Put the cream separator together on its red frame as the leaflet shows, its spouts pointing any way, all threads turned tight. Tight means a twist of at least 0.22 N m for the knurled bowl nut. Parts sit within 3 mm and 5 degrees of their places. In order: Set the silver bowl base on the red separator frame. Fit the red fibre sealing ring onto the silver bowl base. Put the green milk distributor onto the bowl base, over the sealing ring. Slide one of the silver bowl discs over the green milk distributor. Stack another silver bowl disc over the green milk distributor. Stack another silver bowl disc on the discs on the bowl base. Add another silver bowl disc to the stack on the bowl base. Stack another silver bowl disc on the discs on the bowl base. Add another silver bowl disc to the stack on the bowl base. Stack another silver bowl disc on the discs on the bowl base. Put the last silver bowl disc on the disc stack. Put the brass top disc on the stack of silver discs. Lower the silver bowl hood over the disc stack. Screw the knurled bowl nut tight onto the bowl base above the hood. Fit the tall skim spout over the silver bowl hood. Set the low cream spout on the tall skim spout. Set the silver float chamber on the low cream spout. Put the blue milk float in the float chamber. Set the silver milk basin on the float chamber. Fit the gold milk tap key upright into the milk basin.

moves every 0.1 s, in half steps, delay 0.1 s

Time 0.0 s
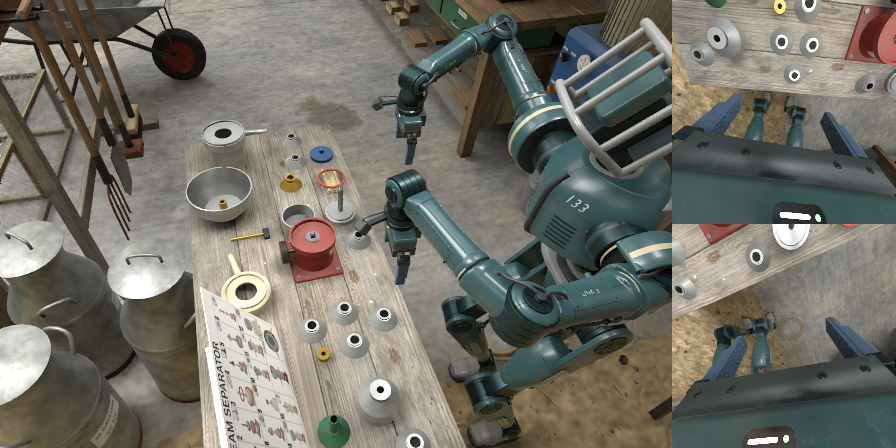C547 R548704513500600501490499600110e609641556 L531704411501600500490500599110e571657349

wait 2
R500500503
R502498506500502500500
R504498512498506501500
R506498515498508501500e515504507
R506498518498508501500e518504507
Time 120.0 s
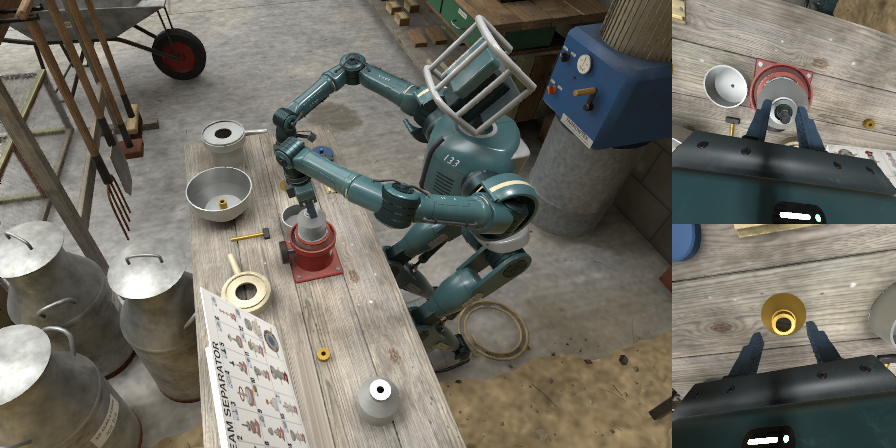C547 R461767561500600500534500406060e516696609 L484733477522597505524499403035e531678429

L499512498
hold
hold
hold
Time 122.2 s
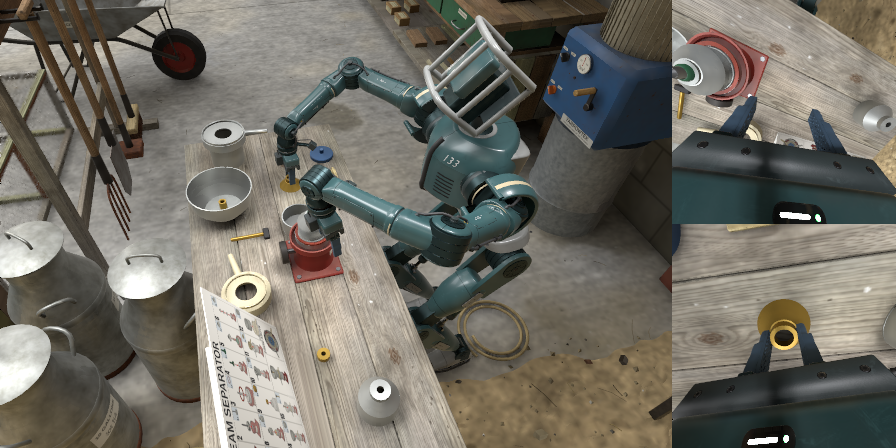C547 R461776561501600500534500406035e515700609 L497725439514599505544499410073e552671399

L538530387496482505500e574518435
L538530387496482505500e574524443
L537532385496482505500
L537530385496482505500
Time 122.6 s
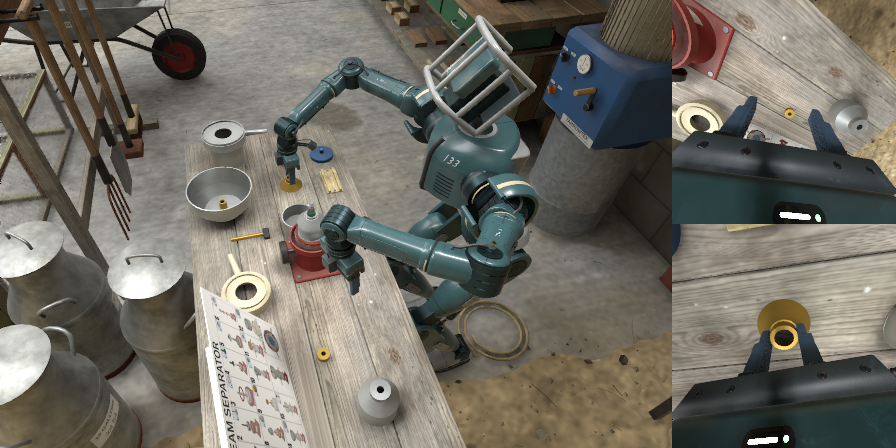C547 R461776561501600500534500406035e515700609 L507733412508600504558499418073e572678382

L538530387496482505500
L538530387496484505500
L538532387496484505500
L538532387495482504500e560530480
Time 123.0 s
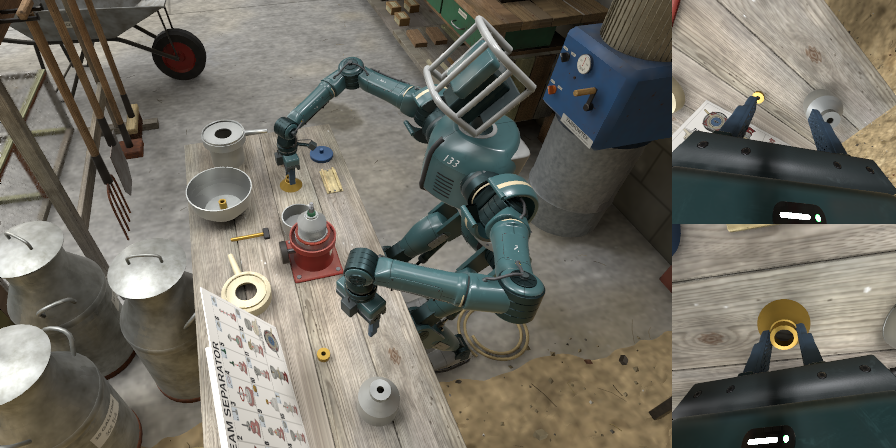C547 R461776561501600500534500406035e515700609 L514739390504600503566500425073e584684375

L536530391495482504500e552526486
L534528398496484505500e544526490
L528530417498486504500
L519532441498490504500
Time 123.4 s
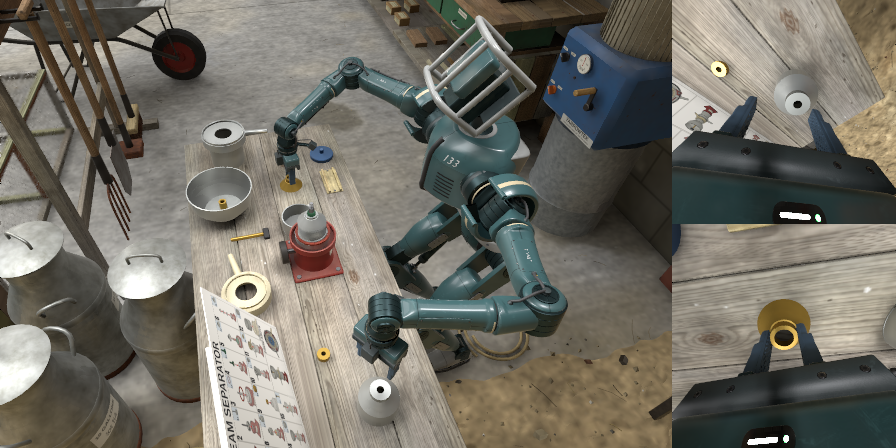C547 R461776561501600500534500406035e515700609 L523746366500600501576501435073e598692372

L511536467
L503536488
L500522497
hold
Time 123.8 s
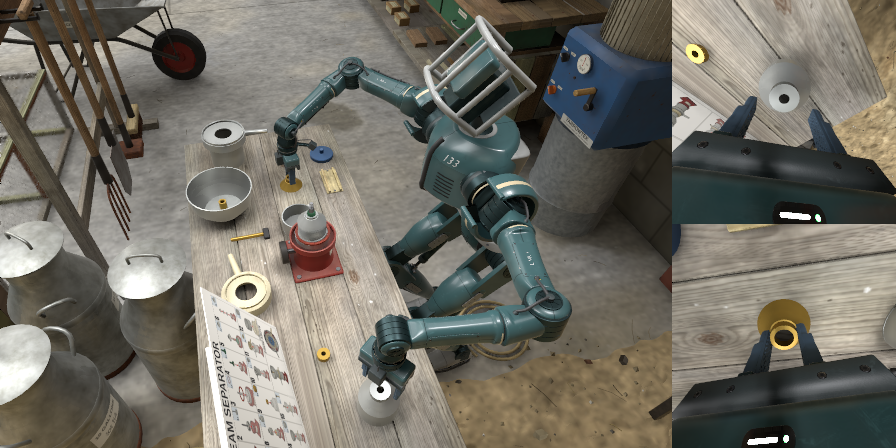C547 R461776561501600500534500406035e515700609 L524753362499600501577501436073e599694371

hold
L498500501
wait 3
R500480500
R501460494
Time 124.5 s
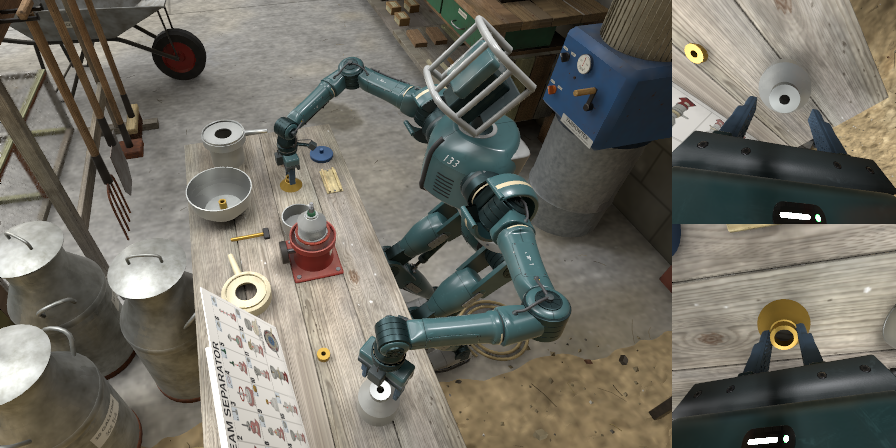C547 R461776561501600500534500406035e515699609 L524753362499600500577501436073e599694371

R507440472
R515432449500502500500
R521424427e487460475
R525422412500504500500
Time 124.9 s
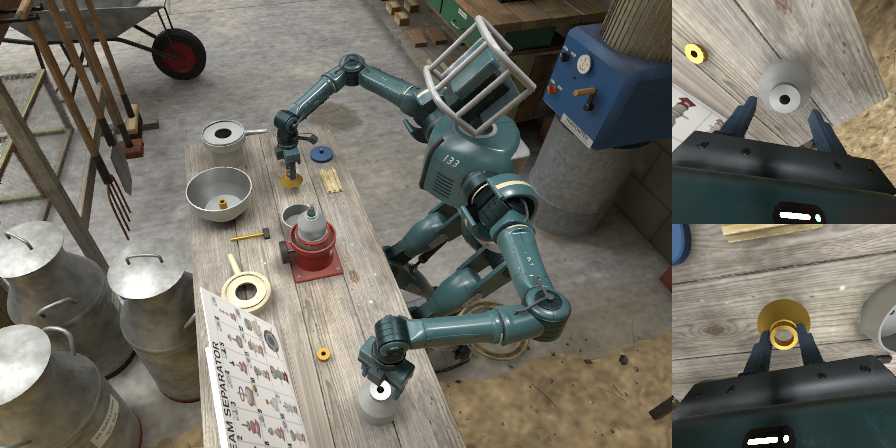C547 R463765556500600500534500406035e515696608 L524753362499600500577501436073e599694371

R525422407 L500500500500498500500
R527422405500504500500
R528422407500506500500
R528422407
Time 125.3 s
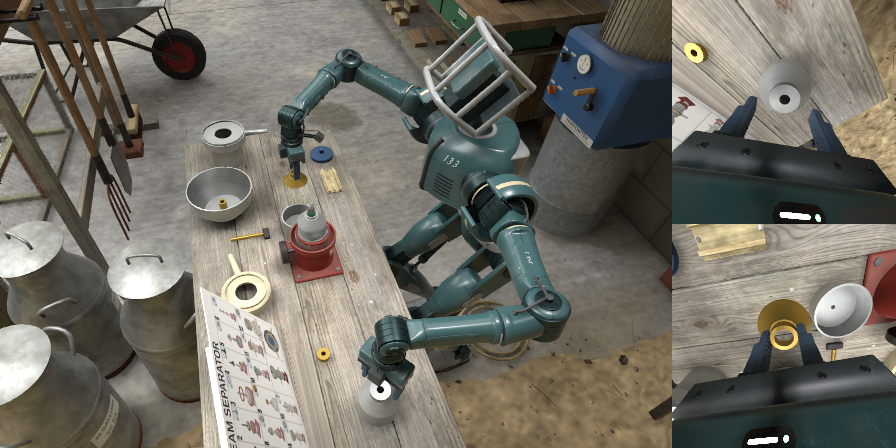C547 R469746534500600500531500405035e509685596 L524753362499600500578501437073e599694371

R525424407500504500500
R525422407500504500500
R525422407500504500500e490452423
R527424408500504500500e495454422
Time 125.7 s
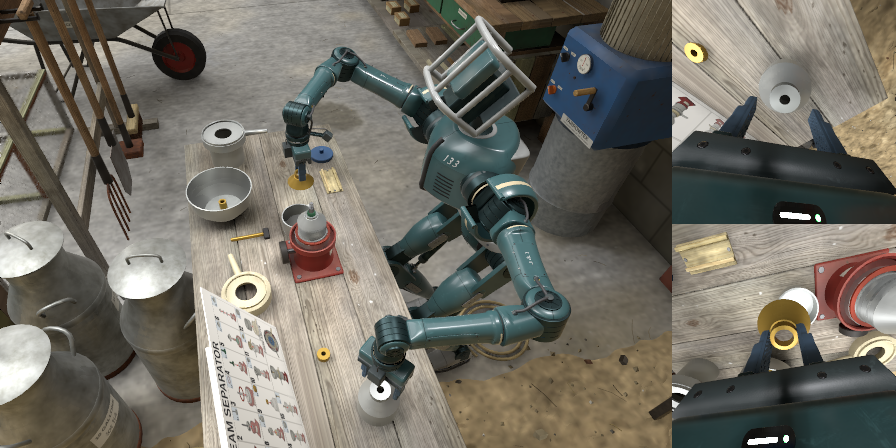C547 R475729514500600501528501404035e506676580 L524753362499600500578501437073e599694371

R524428415500504500500e499460424
R521438425500504500500e503466430
R517454445
R511470464498502501500
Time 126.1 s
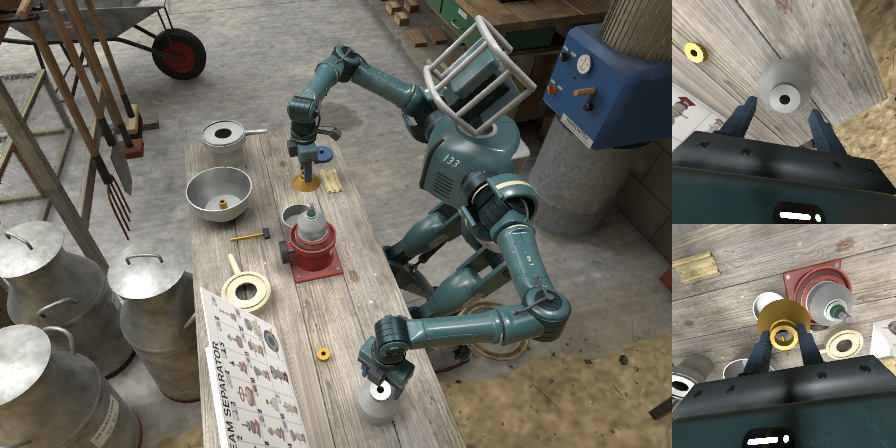C547 R480716498500600501525501403035e506669568 L524753362499600500578501437073e599694371

R505486484
R501496494
hold
hold
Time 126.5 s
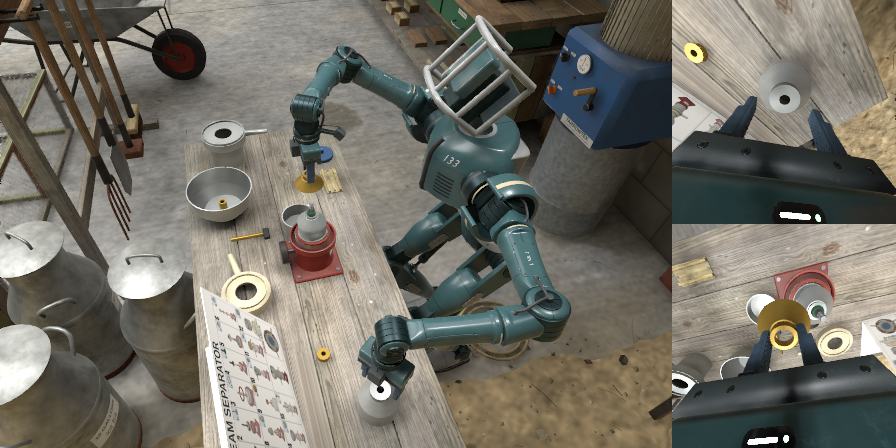C547 R482712493500600500524500403035e506667564 L524753362499600500578501437073e599694371

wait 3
R501500484
R502500466
R506504444
R506510434
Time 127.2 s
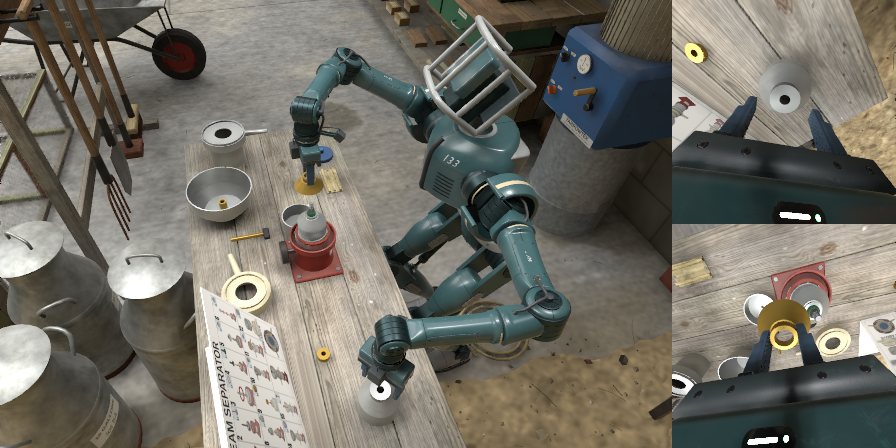C547 R482713489500600500524500403035e506668557 L524753362499600500578501437073e599694371

R506524441
R505540459
R501554482
R501558494
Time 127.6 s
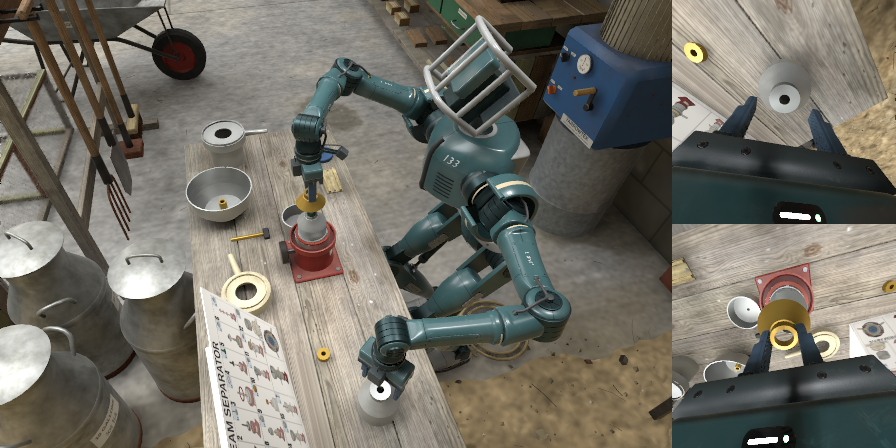C547 R483718478500600500524500403035e506670550 L524753362499600500578501437073e599694371

R500552500
R500544500
R500534500
R500524500
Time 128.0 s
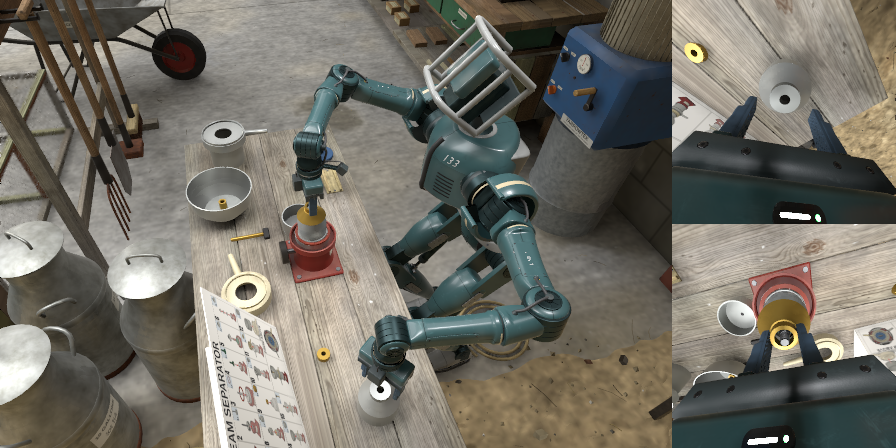C547 R483730477500600500524500403035e503675550 L524753362499600500578501437073e599694371

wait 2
R501502502
hold
R501502502502500499513
hold
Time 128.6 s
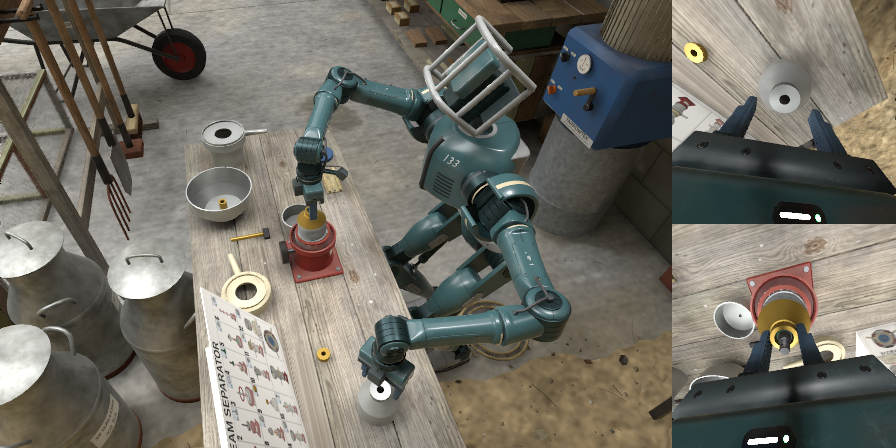C547 R483732477500600500524500403035e503676550 L524753362499600500578501437073e599694371

hold
hold
hold
hold
R499478498 L502514499
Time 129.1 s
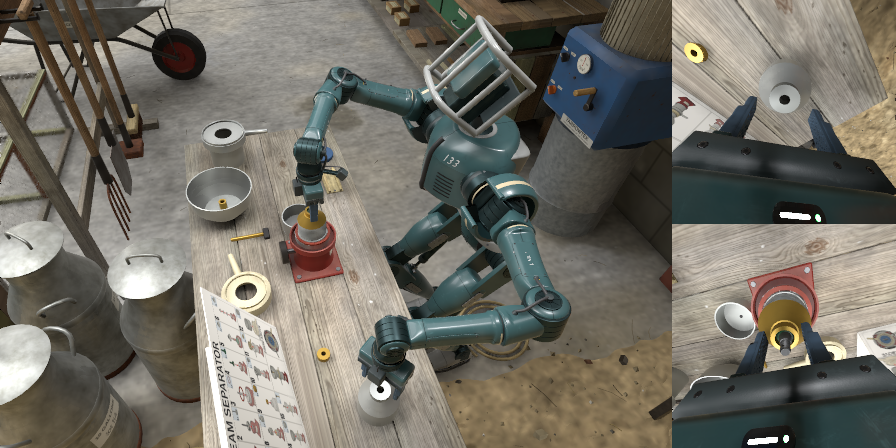C547 R484732477500600501524500403048e503676550 L524753362499600500578501437073e599694371

R500454500 L503530500499502498490
R503430508 L503538500
R507420517498498501500 L501538502
R516438535498484501500 L500530500
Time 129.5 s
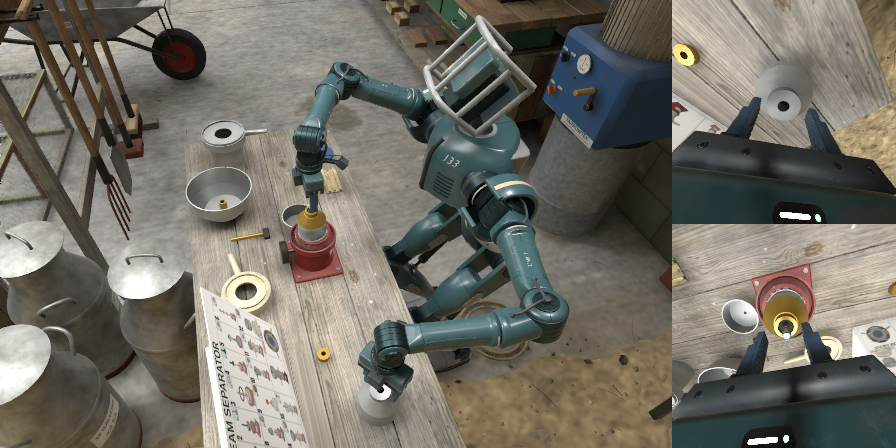C547 R484721479500600500524500403048e504673550 L525759362500600500577500436063e599695371

R526472555500468500500 L500522500500500500472
R533504578502456499500e502496583 L498510501
R540522595502450499500
R547530604500446500500
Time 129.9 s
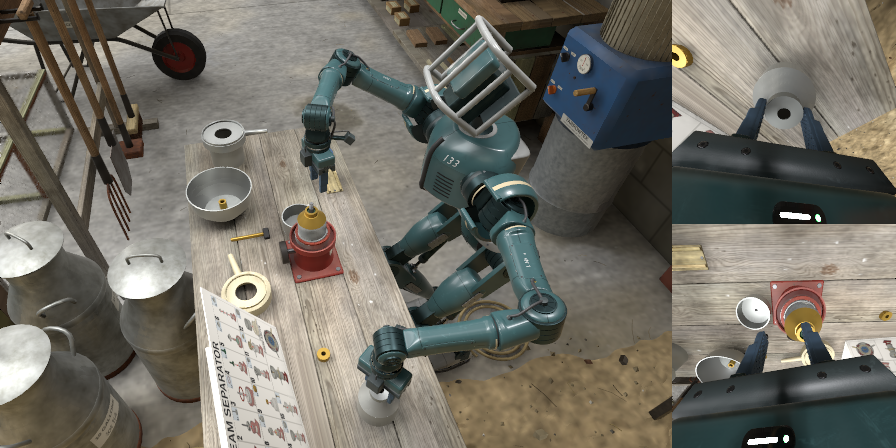C547 R491717495499600500552501415048e506669568 L525763362500600500577500436049e598696371

R551534609499444498500
R550536612499442498500
R550536612500442497500
R552536614502442499500
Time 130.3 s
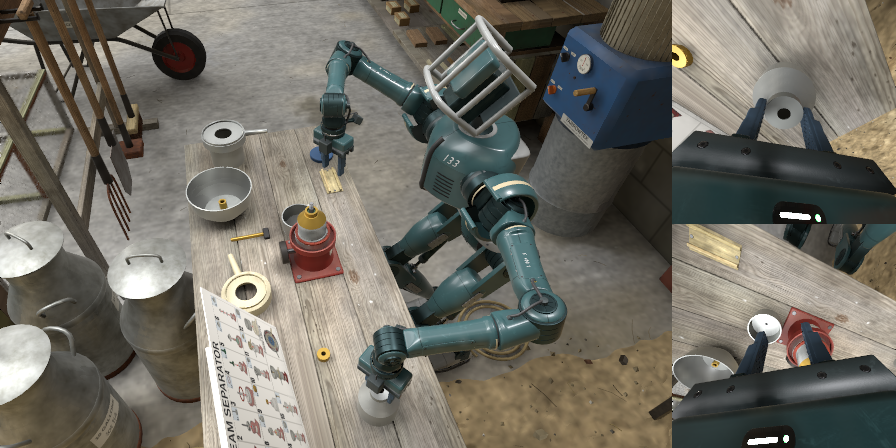C547 R501725519499600499583500444048e510677594 L525763362500600500577500436049e598696371

R552534611500444500500 L500500500
R547532604500448500500
R541528592500454497500e566538583
R530522567500464497500
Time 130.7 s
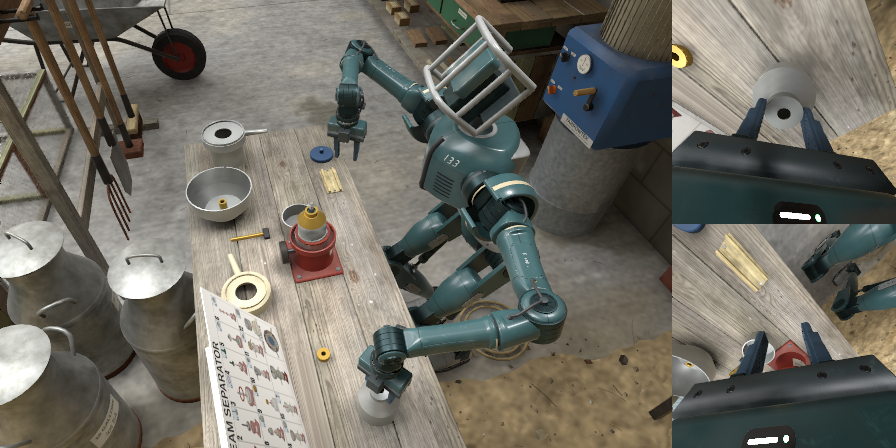C547 R510731539499600499597501475048e520685611 L525763362500600500577500436049e598696371

R519514543500476500500
R509508523
R503502508502498499500
hold
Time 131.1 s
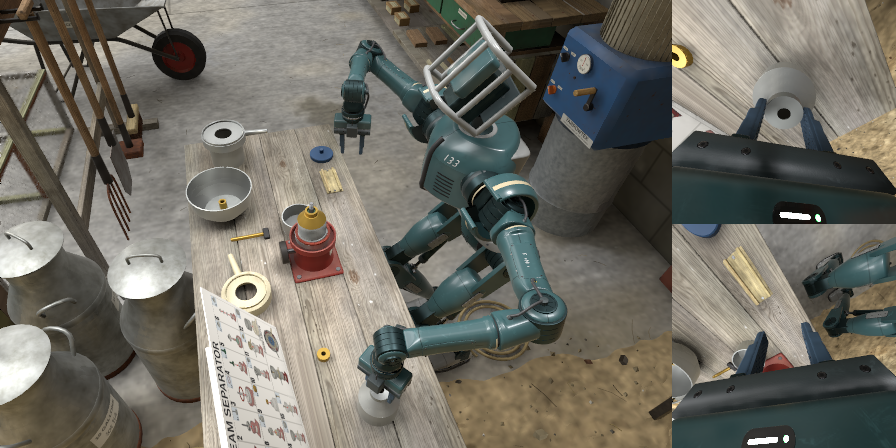C547 R513734547500600499599500490048e529690621 L525763362500600500577500436049e598696371

hold
L500482500
L501462504
L495448524
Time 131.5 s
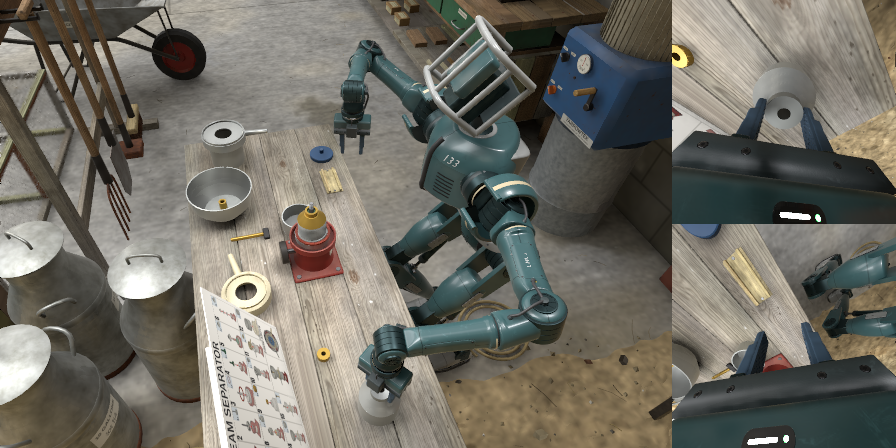C547 R513734547500600500599500489048e528690620 L525760362500600500577500436049e599696371

L489444546
L485444571500502500500
L482444590500504500500
L479444600500504500500
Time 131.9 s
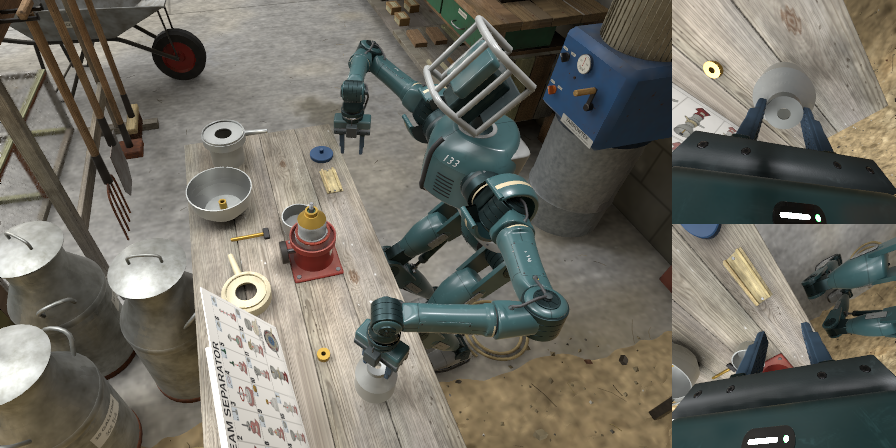C547 R513734547500600500599500489048e528690620 L522748376500600500576500435049e597693372

L477444604
L478444605500504500500
L478444605
L478444605503504500500
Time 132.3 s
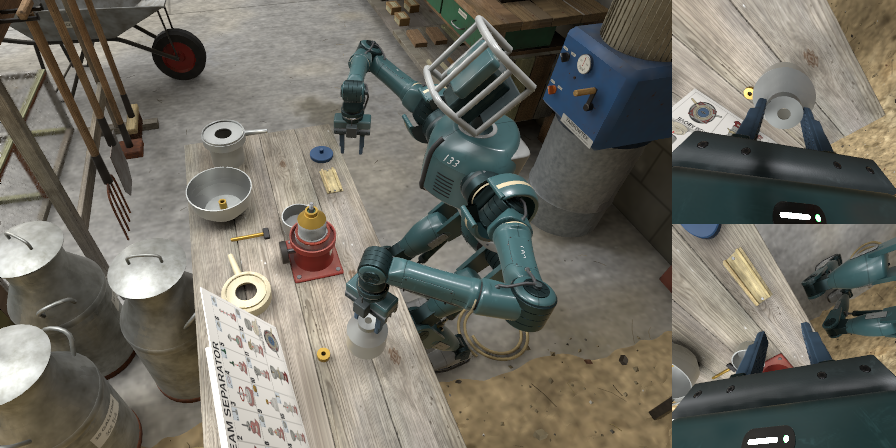C547 R513734547500600500599500489048e528690620 L517736399500600499575499433049e587686374

L479444603e449450528
L479444603500504500500
L478444605
L478444605500504500500
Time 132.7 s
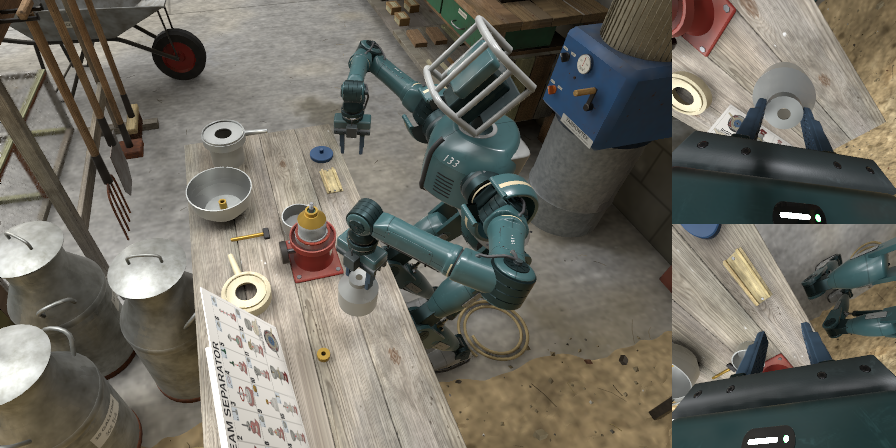C547 R513734547500600500599500489048e528690620 L512726418500600500573500432049e579678379

L479444603
L479444603501504502500
L478444605e448452564
L478444605500504500500e449452572
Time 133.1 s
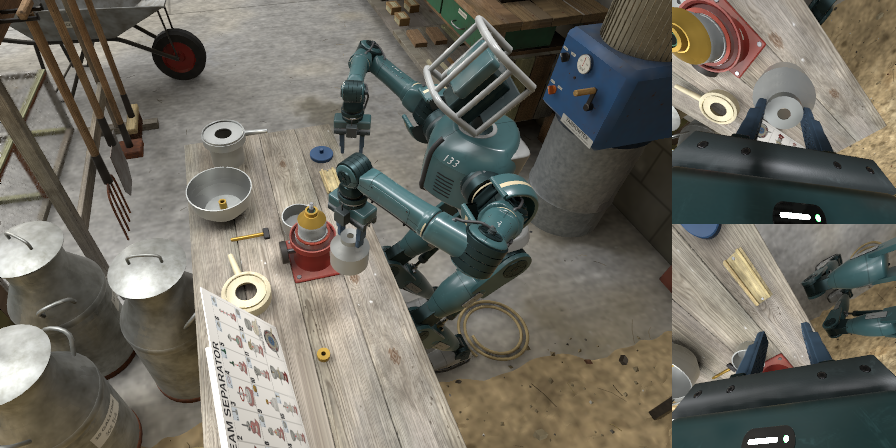C547 R513734547500600500599500489048e528690620 L507713443500600500571500430049e562665394

L479444603500504500500e453458577
L482450593e459466572
L484456579501502502500e469472565
L488468558
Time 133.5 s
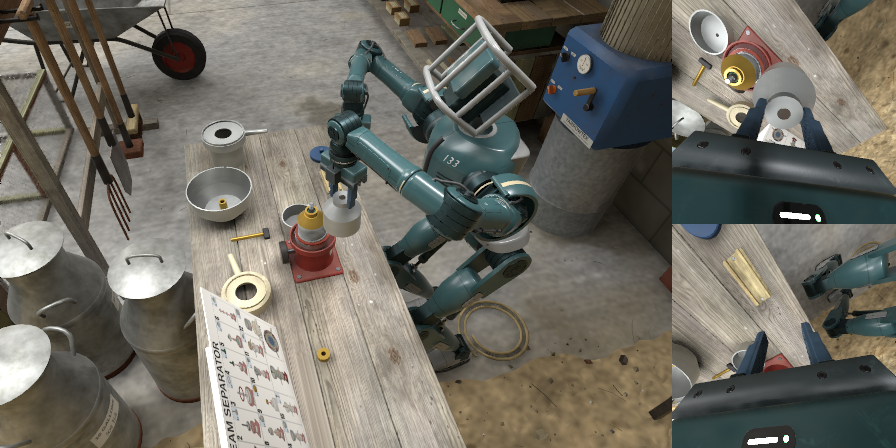C547 R513734547500600500599500489048e528690620 L503703462500600500570500429049e555659406

L491480539
L496488518
L499494506
hold
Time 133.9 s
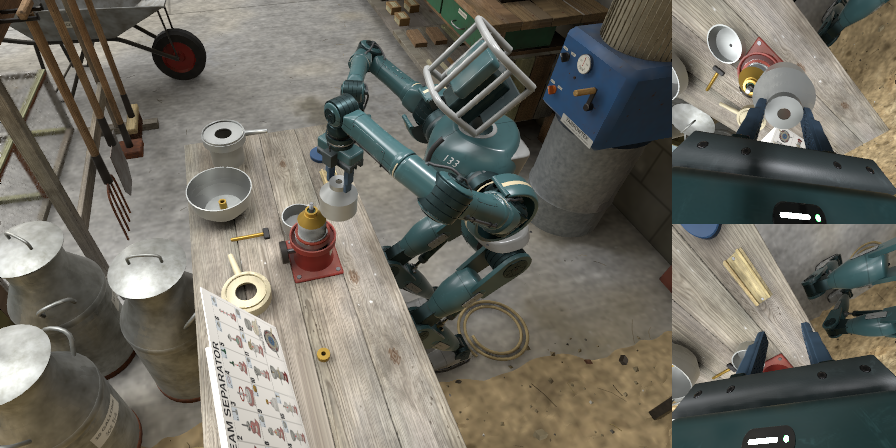C547 R513734547500600500599500489048e528690620 L501699469500600500570500428049e551656414

hold
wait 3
L483500507
L460500517
L439502528499502498500
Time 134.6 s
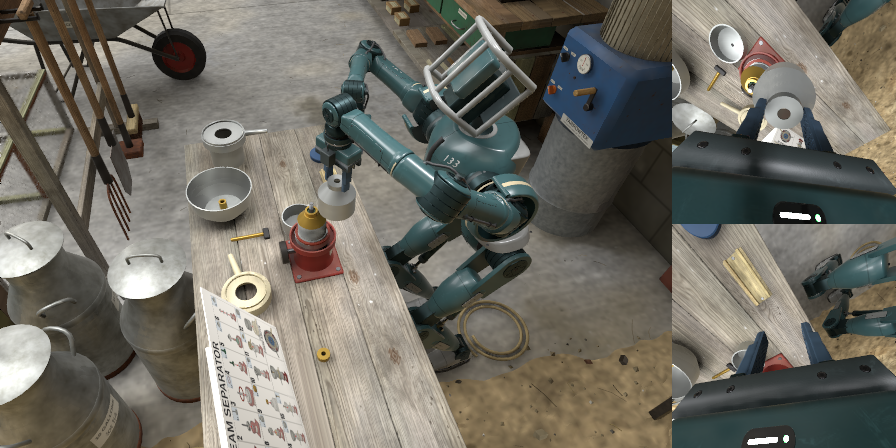C547 R513733547500600500599500489048e528690620 L499699470500600500570500428049e551656415

L426506535
L434524532500500500500
L451542521
L473556510
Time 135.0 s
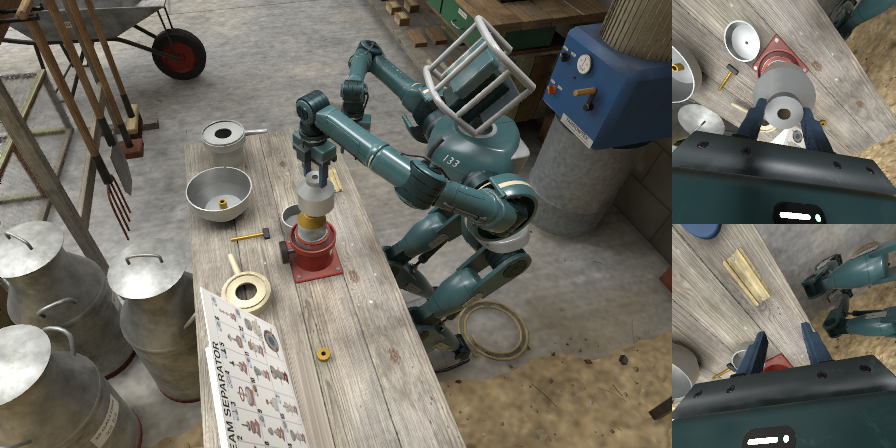C547 R513734547500600500599500489048e528690620 L484704476501600500569499428049e540661429

L491564504
L500568500
L499568498
L500564500
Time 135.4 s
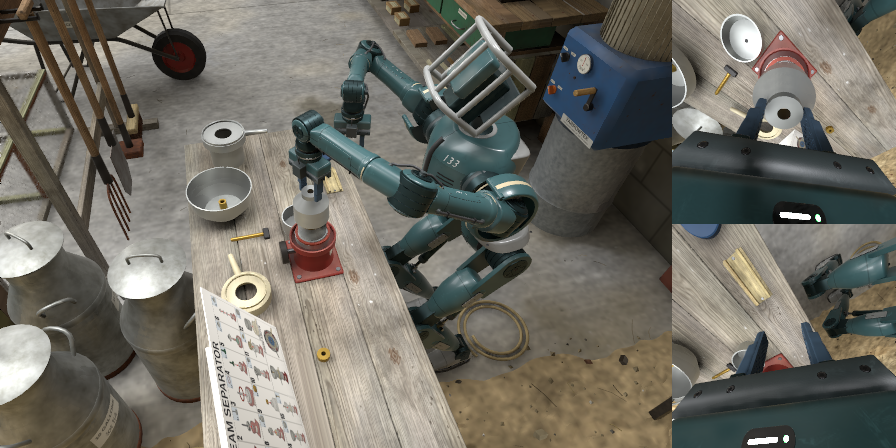C547 R513734547500600500599500489048e528690620 L483719477500600500569500428049e538667426

L500556500
L502542499
L500528500
L500520500
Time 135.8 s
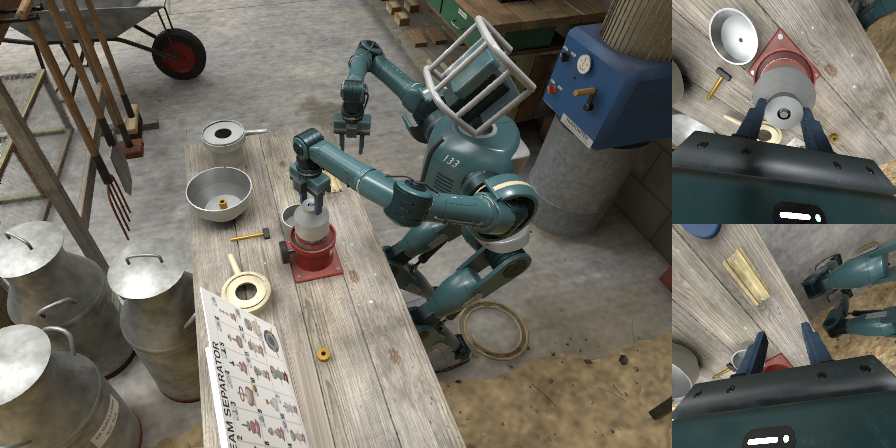C547 R513734547500600500599500489048e528690620 L483729477500600500569500428049e536671424

L501516502
L500510500
hold
hold
L500502500500500500513
